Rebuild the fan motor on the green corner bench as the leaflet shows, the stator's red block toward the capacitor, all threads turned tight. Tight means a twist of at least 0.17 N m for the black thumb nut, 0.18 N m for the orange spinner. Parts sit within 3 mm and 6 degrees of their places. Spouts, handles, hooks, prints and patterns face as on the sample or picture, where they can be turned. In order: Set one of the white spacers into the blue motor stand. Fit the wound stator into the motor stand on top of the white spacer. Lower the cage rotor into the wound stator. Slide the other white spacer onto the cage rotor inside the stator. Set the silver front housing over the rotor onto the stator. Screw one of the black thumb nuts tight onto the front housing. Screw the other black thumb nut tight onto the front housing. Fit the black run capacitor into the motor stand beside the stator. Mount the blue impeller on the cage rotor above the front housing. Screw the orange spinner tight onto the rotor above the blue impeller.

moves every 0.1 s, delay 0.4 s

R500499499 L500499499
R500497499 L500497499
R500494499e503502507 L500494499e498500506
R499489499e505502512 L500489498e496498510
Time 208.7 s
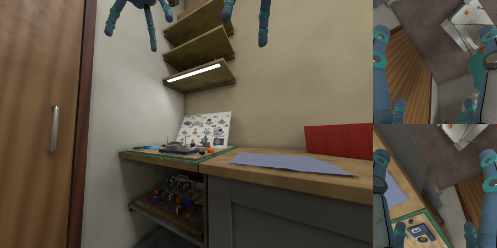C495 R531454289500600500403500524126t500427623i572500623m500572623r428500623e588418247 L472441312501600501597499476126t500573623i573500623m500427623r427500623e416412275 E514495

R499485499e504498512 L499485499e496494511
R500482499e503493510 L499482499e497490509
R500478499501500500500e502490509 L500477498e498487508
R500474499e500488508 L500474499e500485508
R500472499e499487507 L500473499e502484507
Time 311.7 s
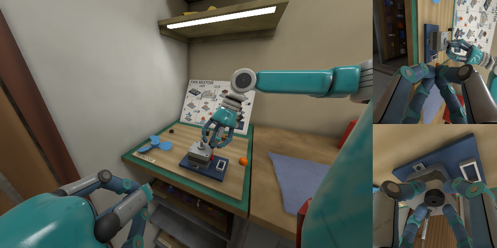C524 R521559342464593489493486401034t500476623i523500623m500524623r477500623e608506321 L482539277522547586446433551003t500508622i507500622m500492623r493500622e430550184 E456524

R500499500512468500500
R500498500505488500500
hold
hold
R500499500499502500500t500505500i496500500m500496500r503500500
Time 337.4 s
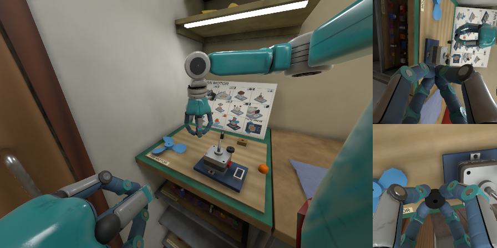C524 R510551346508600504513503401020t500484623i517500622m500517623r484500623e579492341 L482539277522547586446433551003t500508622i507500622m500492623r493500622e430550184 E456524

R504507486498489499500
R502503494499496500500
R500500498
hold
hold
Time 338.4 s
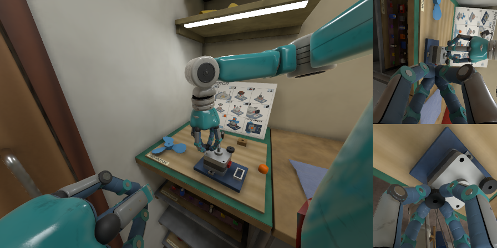C524 R514555331512599501577491436020t500484623i517500622m500517623r484500623e579493341 L482539277522547586446433551003t500508622i507500622m500492623r493500622e430550184 E456524

hold
hold
R499500500502505497500t500511494i485499492m499483491r516499492
R499500499504514495500i485499493m499484492r516499493
R498500499507531494500
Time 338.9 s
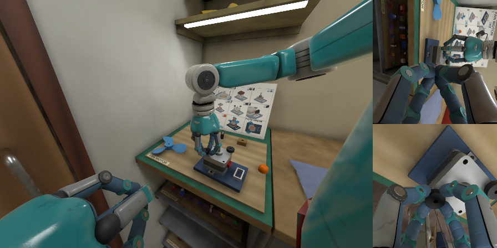C524 R514559331512599501576491436020t500484623i517500623m500517623r484500623e579495341 L482539277522547586446433551003t500508622i507500622m500492623r493500622e430550184 E456524

R499500500511547494500t500511495i484499492m499484492r515499493
R499499499514554495500
R499500499516555496500i483499491m499484492r514499493e485503502
R499500499516555498500
R499499499516555501500i483499491m499486493r513499494e494494503
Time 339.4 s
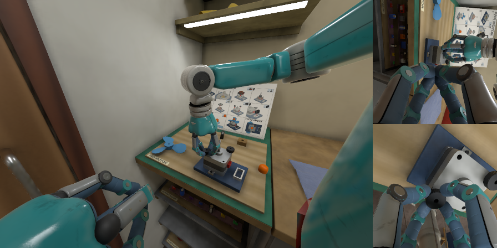C524 R514559331517598503566490425020t500484622i518500623m500517623r484500623e575497341 L482539277522547586446433551003t500508622i507500622m500492623r493500622e430550184 E456524

R500499500517555502500
R500499500517555502500t500513493i482499490m500488495r513499494
R500499499517555503500i483498491r513498494e499500500
R500499499517555503500i483498491m500489496r513498494
R500499499516555502500i485498492r514498493e499501500
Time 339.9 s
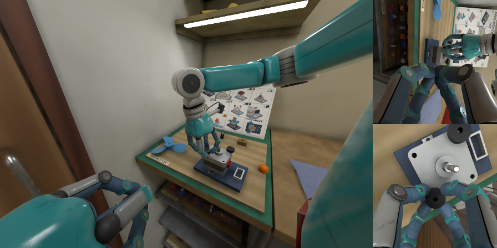C524 R514559331527596504464514408019t500482624i518500623m500515622r485500622e570499342 L482539277522547586446433551003t500508622i507500622m500492623r493500622e430550184 E456524

R500499499516555502500i485498493r515498493e498498501
R500499499517555502500i486498494m500490497r515498492e497498501
R500499499517555502500i487497494r516497492
R500499499516555503500i487497494r516497491e499503499
R500499499516555503500t500514492i488497495m500489496r517497491e498497501
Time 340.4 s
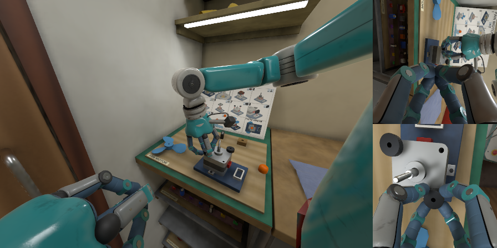C524 R514559331528596504405528489020t500482624i516500622m500515621r483500623e570499342 L482539277522547586446433551003t500508622i507500622m500492623r493500622e430550184 E456524

R499499499516554502500i488497496r518497491
R499499499516554502500i489497496m499488495r518497490e498504499
R499499499517555502500t500513493i489497496m499487495r519497489e497499501
R499499499517555502500t500512494i489497496m499487494r519497489
R499499499516555502500i489497496m499486494r519497489
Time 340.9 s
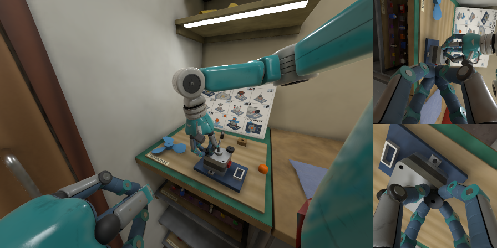C524 R514559331527596504443513581020t500483623i515500621m500516622r482500624e571498342 L482539277522547586446433551003t500508622i507500622m500492623r493500622e430550184 E456524

R500499499516555503500i490497496m499485493r520497488
R500499499517555502500i490497496m499485492r520497488e500509497
R500499500516551502500i489498496m498484492r519498489
R500499500510532501500i488498496m498483492r519498490
R500499500504513500500i488498495m498483491r518498489
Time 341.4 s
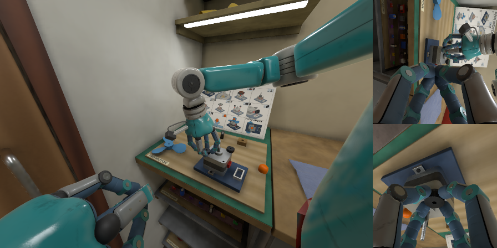C524 R514559331528596504538485591020t500485622i515500621m500518624r482500624e570500341 L482539277522547586446433551003t500508622i507500622m500492623r493500622e430550184 E456524

Ri487498495m498483491r518498490
Ri487498495m498482491r518498490
R500499500500499499500t500508497i490498496m499486494r514499493
R500499500500498498500t500503499i497499499m500495498r505499498
R499500500499496496500t500499500i501500500m500501500r499500500
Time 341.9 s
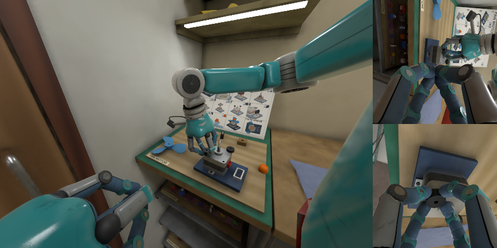C524 R514559331527596505587473542020t500485622i517500622m500518624r484500624e571503340 L482539277522547586446433551003t500508622i507500622m500492623r493500622e430550184 E456524

R499501500497489494500t500498500i502500500m500502500r498500500
R499501499493480493500t500496500i504500500m500503499r497500499e487491505
R500500499487465492500t500495500i505500500m500504499r497500499e485477510
R500499500482452493500t500494501i505500500m500505498r495500499e486476509
R500499500479446494500t500496501m500503499
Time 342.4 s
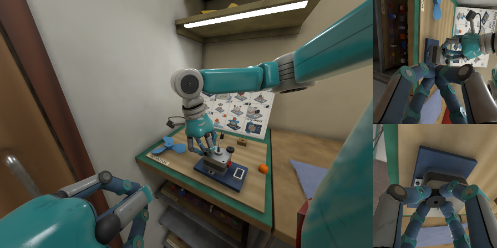C524 R513559331530595505585471543022t500485622i517500623m500520625r482500624e570503340 L482539277522547586446433551003t500508622i507500622m500492623r493500622e430550184 E456524

R501499500478445495500m500501499
R501499499477445496500t500499501m500499500r499500500
R501498499477445496500
R500498500477444497500t500499500
R500499500477445496500
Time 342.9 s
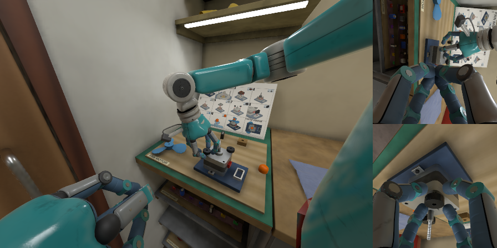C524 R513560331538592506533481592033t500478622i523500623m500525623r477500623e563496344 L482539277522547586446433551003t500508622i507500622m500492623r493500622e431550184 E456524

R500499499477445496500
R500499499477445496500e496492502
R500499499477445496500
R501498500477445496500
R501499500477445496500
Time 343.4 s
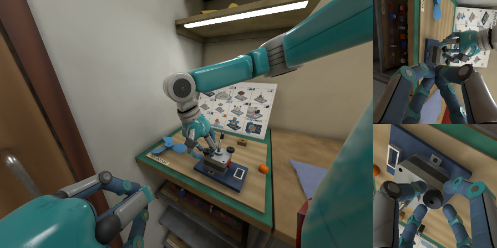C524 R514560331538592506437521575034t500477623i523500623m500524623r476500623e562492344 L482539277522547586446433551003t500508622i507500622m500492623r493500622e430550184 E456524

R500499499477445496500
R500499499477444496500
R500498499477445496500
R501498500477445497500
R501499500477445497500
